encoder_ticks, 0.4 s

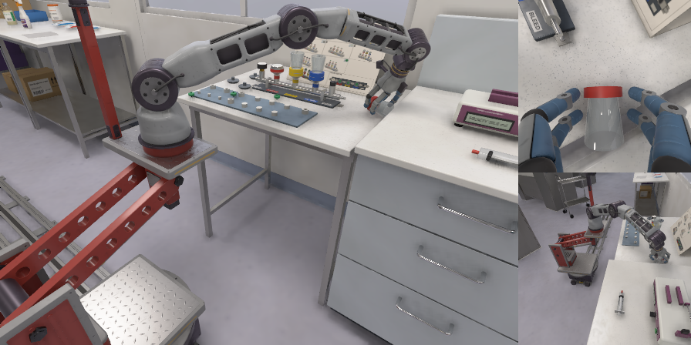R joints 46 64 41 26 79 -30, 911 -470 896, 28 33 -90, 91 -40 14, 69, tips 19 -43 146, 18 42 146, -18 42 146, -18 -42 146. Torso joints 354. Base. Camera -240 -769 1316, 67 50 -55, 60 -80 0
2568,2778,2515,2345,2942,1710,69,19,-43,146,18,42,146,-18,42,146,-18,-42,146,354,0,0,2048

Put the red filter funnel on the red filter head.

2569,2778,2514,2344,2944,1710,67,19,-41,146,18,40,146,-18,40,146,-18,-40,146,354,0,0,2048
